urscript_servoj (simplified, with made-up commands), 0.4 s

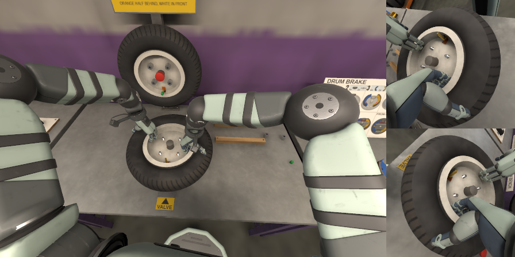R joints 121 -6 59 88 48 -27 -68, 436 54 127, -7 -47 -88, 21 85 -48, 70, tips 13 -2 104, 18 81 105, 3 80 105, -10 80 102. L joints 138 28 17 99 30 -37 -121, 481 297 130, 7 48 -87, 7 87 48, 70, tips 13 2 105, 18 -80 106, 3 -80 105, -10 -81 102. Torso joints 769. Base. Camera 132 14 638, 64 10 -76, 16 -99 0
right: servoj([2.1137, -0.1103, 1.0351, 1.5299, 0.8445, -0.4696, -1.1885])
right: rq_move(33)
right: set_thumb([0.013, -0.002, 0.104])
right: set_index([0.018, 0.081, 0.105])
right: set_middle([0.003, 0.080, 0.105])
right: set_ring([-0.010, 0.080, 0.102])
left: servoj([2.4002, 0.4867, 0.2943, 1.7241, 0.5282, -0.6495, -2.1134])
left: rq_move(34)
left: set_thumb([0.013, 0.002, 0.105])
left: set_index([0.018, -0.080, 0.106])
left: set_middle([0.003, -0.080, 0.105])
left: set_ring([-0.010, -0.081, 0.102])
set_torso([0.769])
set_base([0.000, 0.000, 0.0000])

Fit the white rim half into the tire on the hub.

right: servoj([2.1106, -0.1306, 1.0219, 1.5060, 0.8612, -0.4886, -1.1904])
right: rq_move(73)
right: set_index([0.017, 0.065, 0.106])
right: set_middle([0.003, 0.072, 0.105])
right: set_ring([-0.011, 0.075, 0.102])
left: servoj([2.3956, 0.4791, 0.2955, 1.7231, 0.5383, -0.6318, -2.0946])
left: rq_move(88)
left: set_index([0.018, -0.070, 0.106])
left: set_middle([0.003, -0.072, 0.105])
left: set_ring([-0.011, -0.070, 0.102])
